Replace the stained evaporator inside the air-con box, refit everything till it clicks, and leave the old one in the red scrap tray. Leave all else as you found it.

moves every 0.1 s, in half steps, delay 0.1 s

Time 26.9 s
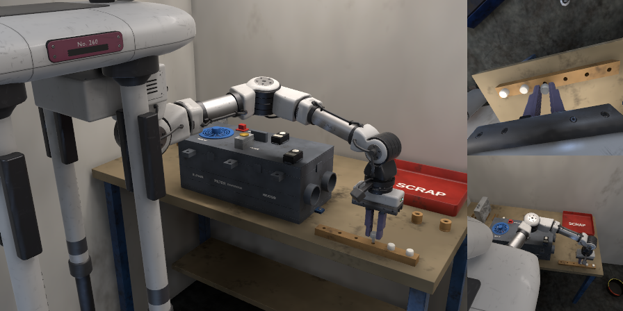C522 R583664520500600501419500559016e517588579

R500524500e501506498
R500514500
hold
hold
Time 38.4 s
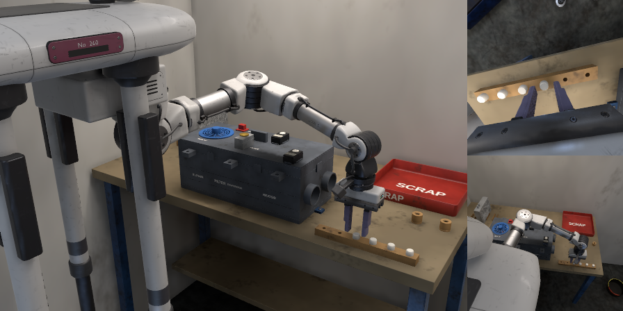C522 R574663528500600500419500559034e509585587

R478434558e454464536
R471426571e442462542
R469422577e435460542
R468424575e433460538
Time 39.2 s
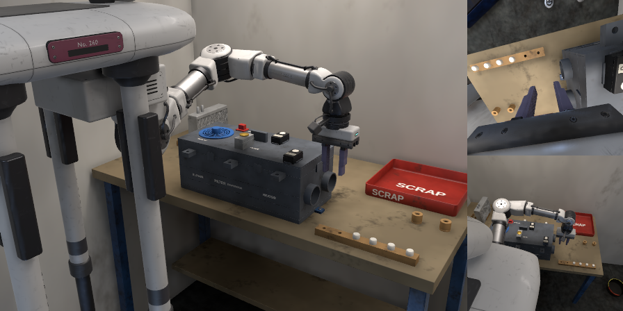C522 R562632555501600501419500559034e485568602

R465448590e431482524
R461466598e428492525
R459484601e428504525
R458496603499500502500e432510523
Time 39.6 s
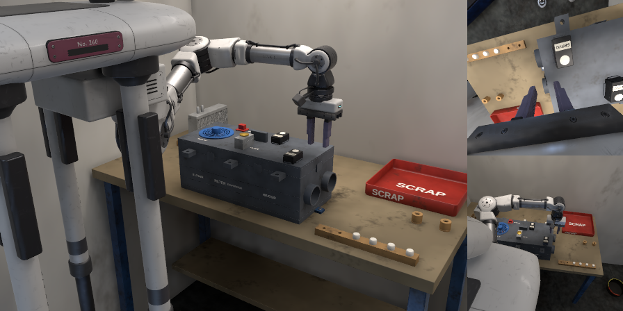C522 R554620574501600501419500559034e470564607

R458502606e434512519
R458502606e439510516
R457500604e445510512
R458500603e449512510
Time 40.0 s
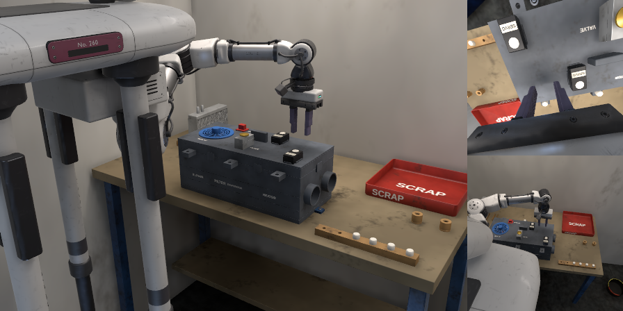C522 R544620596500600500419500559034e455567611

R460506604e453514508
R461512602e458516507
R462526594e465522507
R466538581e473526507
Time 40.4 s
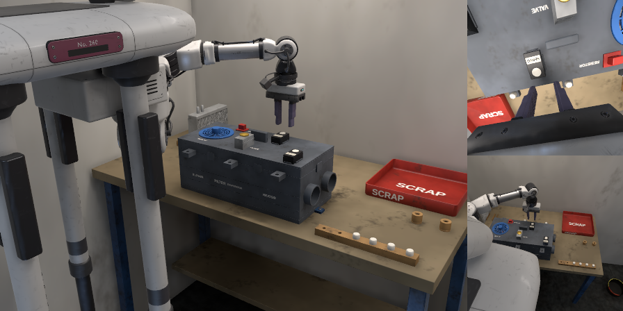C522 R535621618500600500419500559034e445570613

R477544555e485524507
R489546529e491522506
R496544512
R498540503
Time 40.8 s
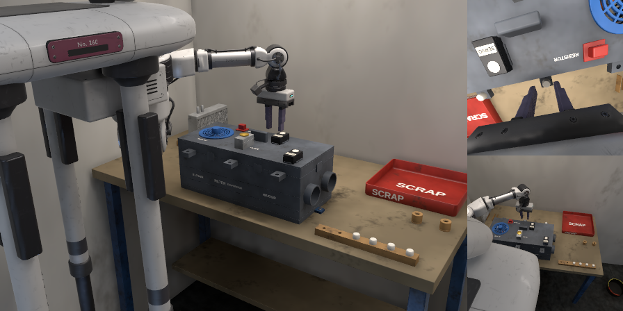C522 R529630631500600500419500559034e441575614

R500524500
hold
R501500498
hold
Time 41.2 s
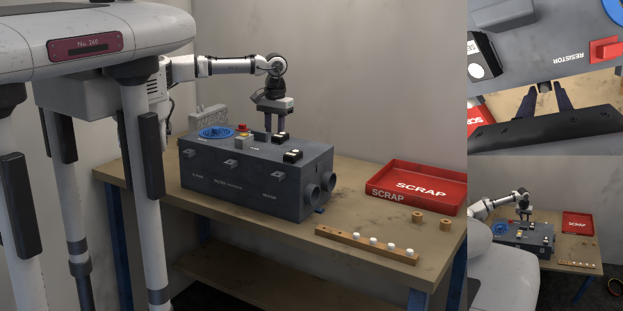C522 R529635631500600500419500559034e441578615

hold
hold
R499504502
R499506502500500500466
hold
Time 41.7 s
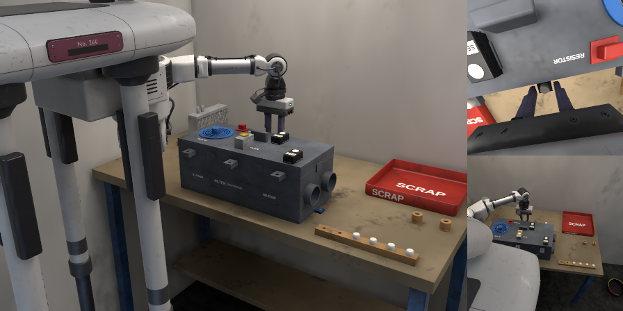C522 R529636631500600500419500559034e441578615

R500502500
hold
hold
hold
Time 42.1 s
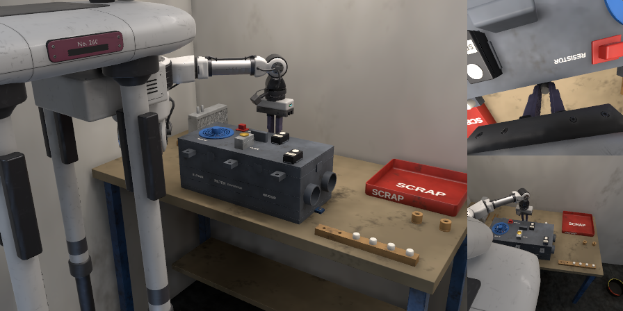C522 R529636631500600500419500559016e441578615

R499496502
R499478502
R500456500
R500438493e503466492
R507442480e506466492
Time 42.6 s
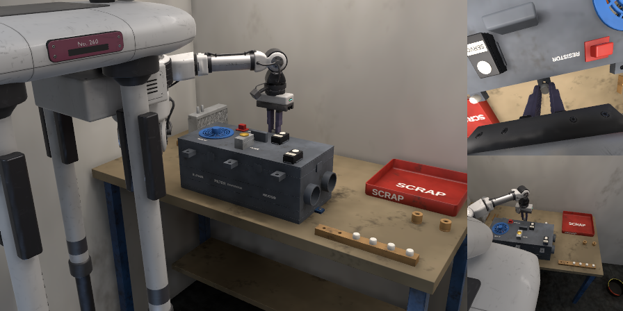C522 R529630631500600500419500559016e441577615

R517444456e511466491
R524448429e519468491
R531458409e524470490
R535470400e533476492
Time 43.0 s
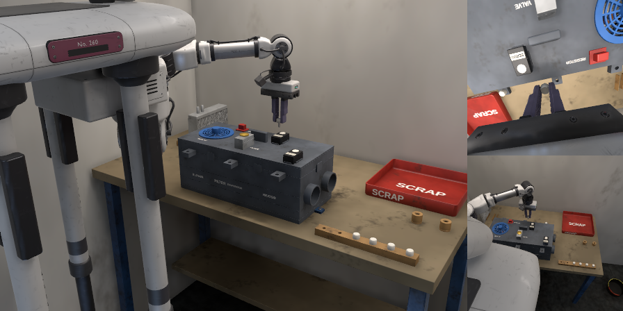C522 R534618617500600501419499559016e445568612

R536488395e537484492
R536502392e543488492
R536508392e549490491
R537510394e554492490
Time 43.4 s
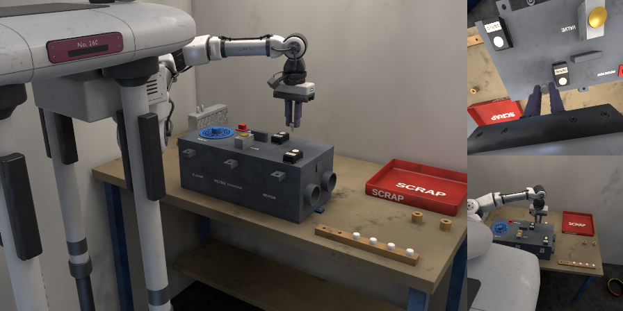C522 R541617597500600501419499559016e451565611

R537512394e559492486
R537514394e567512489
R536520395e573532491
R534532399
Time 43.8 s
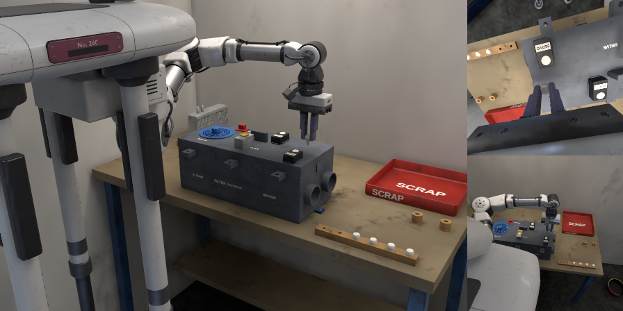C522 R550619575500600500419500559016e464565608

R531550409
R528568417
R525580424
R523584430e561532477
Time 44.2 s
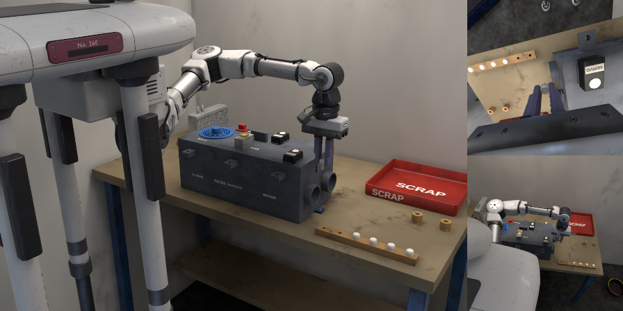C522 R557632555500600500419500559016e480571605

R525584432e561532473
R525584432501500498500e560538472
R521582436e557540469
R519576442e548536471
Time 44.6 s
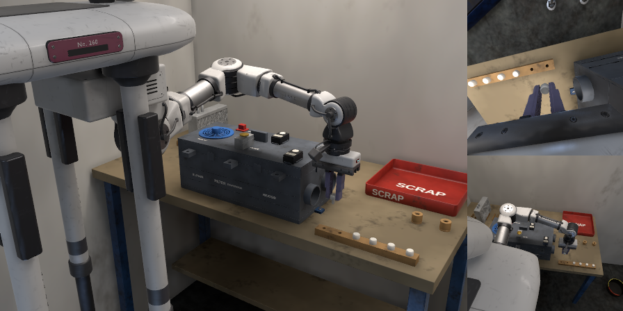C522 R562650541500600501419500559016e493579600

R512564459
R506550477
R504526491
R501508498
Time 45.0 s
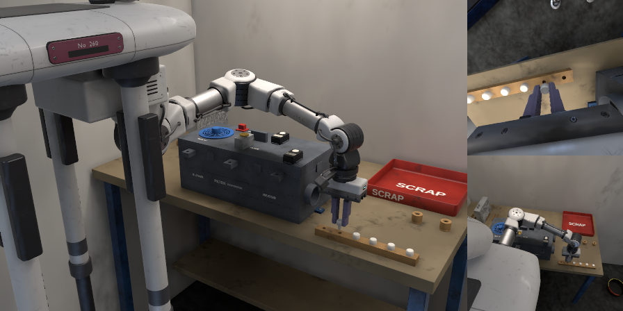C522 R565663533500600501419500559016e501586595

R500500500
hold
hold
R500508500
R500518500
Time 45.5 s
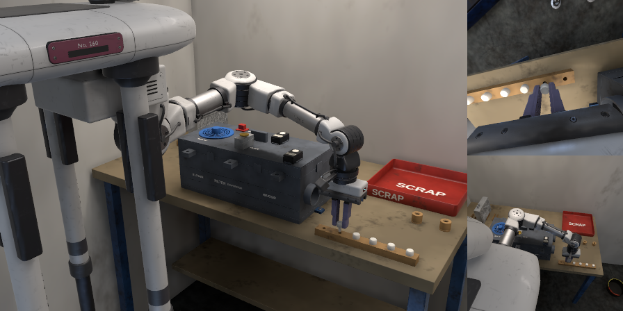C522 R565663533500600500419500559016e502587595

R503524500
R500524500
R500516500
hold
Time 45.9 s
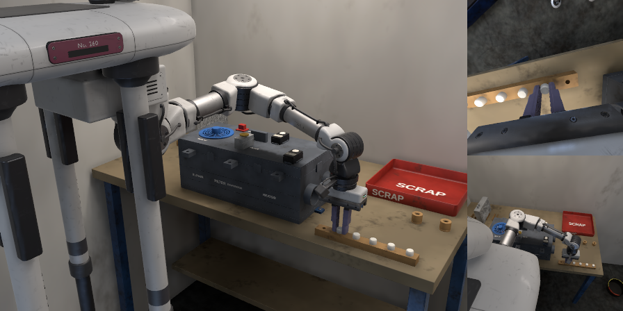C522 R565668533500600501419500559016e502589595

hold
hold
R500500500500500500518
hold
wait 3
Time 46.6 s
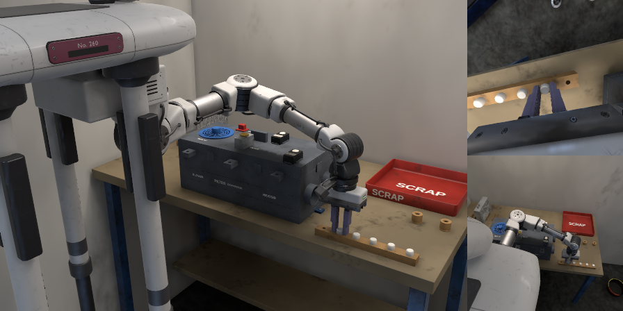C522 R565668533500600501419500559026e502590595

hold
R499488502
R499468504e492476504
R499450514e488466506
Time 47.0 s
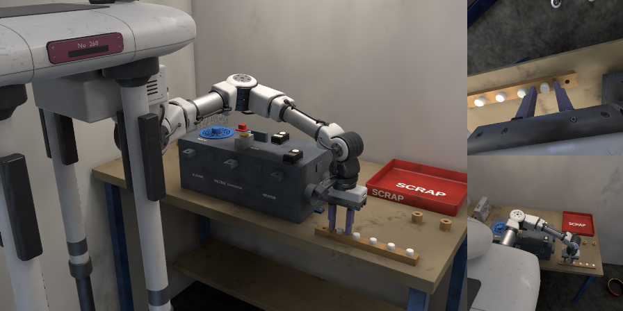C522 R565666534500600500419500559034e502589595

R500442527e482468512
R499436546e468468521
R499430563e456466527
R499424573e450464528
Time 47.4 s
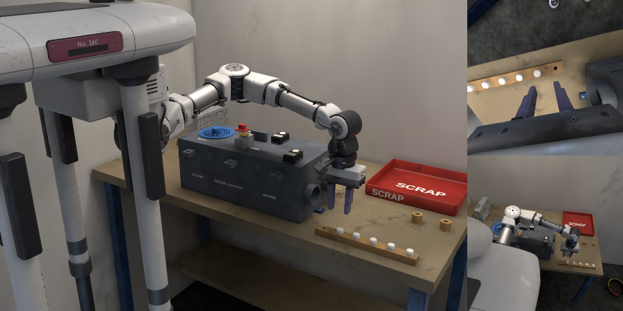C522 R564651543500600501419500559034e495581599

R499422576e454464523
R498424575e456468520
R499424576e459468515
R499432580e459474515
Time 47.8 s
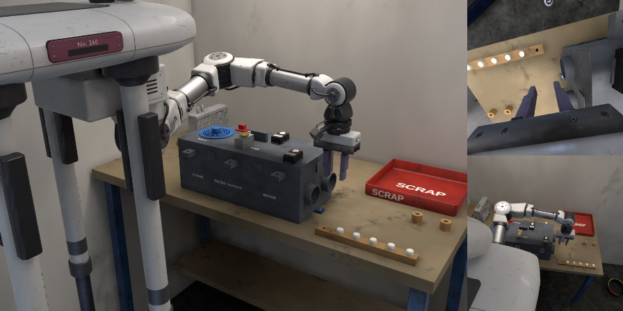C522 R564637557500600500419500559034e488575603

R497444589e459482515
R498464599e461492516
R497484604e464500516
R497496606e467504515
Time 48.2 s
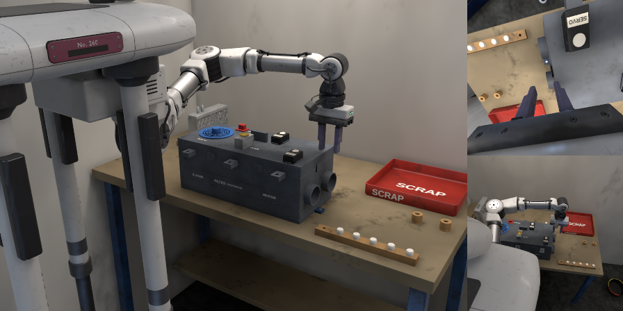C522 R563626577500600501419500559034e479571606

R497500606500500500500e475512514
R498502602e479512512
R499506590e487510508
R499516570e491510506
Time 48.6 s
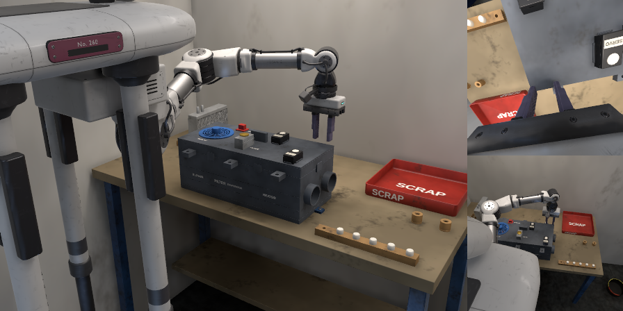C522 R562626599500600500419500559034e473573609

R498528543
R499538522
R501540508
R500532503
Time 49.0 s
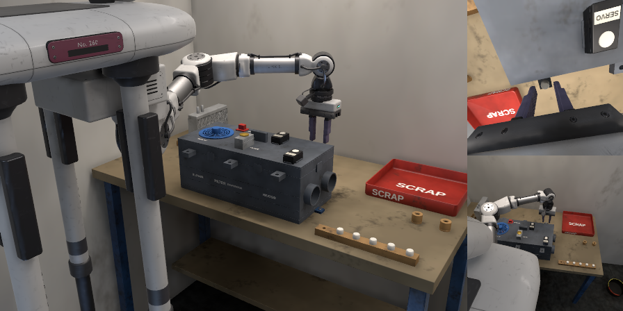C522 R561632608500600500419500559034e471576610

hold
hold
hold
R501504498
R500506497500500500466
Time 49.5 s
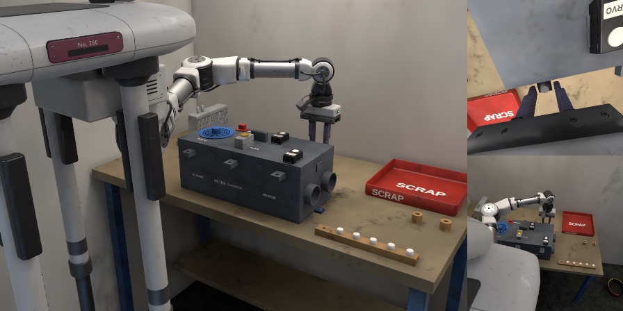C522 R561635608500600501419500559034e471579610

hold
R500502500
hold
hold
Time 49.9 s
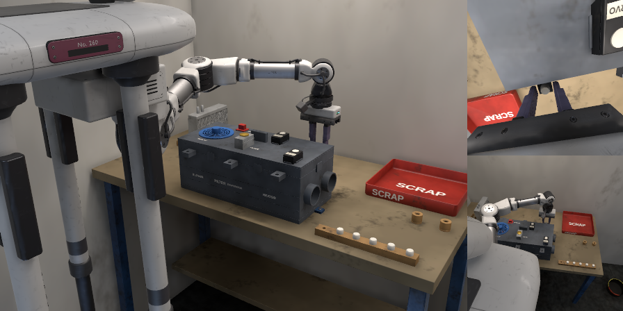C522 R561636607500600501419500559024e471579611

hold
R500496500
R500478500
R500456500
